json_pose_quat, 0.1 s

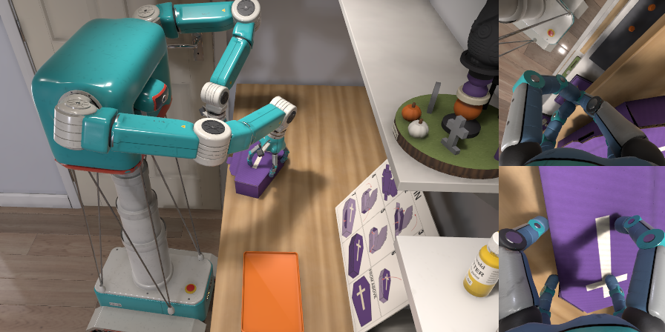R 461 40 58, -18 7 -98, -39 91 14, 96, tips 0 -55 123, 55 0 123, 0 55 123, -55 0 123. L 289 104 40, 1 0 -100, 0 100 0, 0, tips 0 -10 119, 13 0 106, 0 -20 112, -12 0 106. Base. Camera 558 -1050 998, -10 74 -66, 99 14 1
{"right": {"position": [0.461, 0.040, 0.058], "rotation": [0.082, 0.206, -0.974, -0.054], "gripper": 0.096, "thumb": [0.000, -0.055, 0.123], "index": [0.055, 0.000, 0.123], "middle": [0.000, 0.055, 0.123], "ring": [-0.055, 0.000, 0.123]}, "left": {"position": [0.289, 0.104, 0.040], "rotation": [0.007, -0.001, 1.000, -0.001], "gripper": 0.000, "thumb": [0.000, -0.010, 0.119], "index": [0.013, 0.000, 0.106], "middle": [0.000, -0.020, 0.112], "ring": [-0.012, 0.000, 0.106]}, "base": [0.000, 0.000, 0.000]}

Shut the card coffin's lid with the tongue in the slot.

{"right": {"position": [0.463, 0.039, 0.056], "rotation": [0.079, 0.206, -0.974, -0.050], "gripper": 0.081, "thumb": [0.000, -0.055, 0.124], "index": [0.052, 0.000, 0.123], "middle": [0.000, 0.051, 0.124]}, "left": {"position": [0.290, 0.104, 0.040], "gripper": 0.003, "thumb": [0.000, -0.003, 0.122], "index": [0.018, 0.000, 0.094], "middle": [0.000, -0.019, 0.093], "ring": [-0.018, 0.000, 0.095]}}
